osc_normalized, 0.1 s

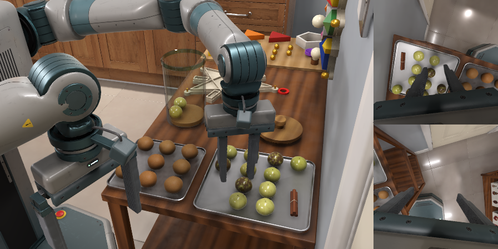R 605 -222 166, 0 0 -100, -27 -96 0, 128. L 733 65 93, -1 0 -100, -85 -53 1, 48. Base. Camera 925 -511 636, -39 73 -56, 90 44 -5

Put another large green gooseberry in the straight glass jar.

[0.000, 0.000, 0.000, 0.000, 0.000, 0.000, -1.00, 0.002, -0.004, -0.002, 0.000, 0.000, 0.000, 0.26, 0.000, 0.000, 0.000]
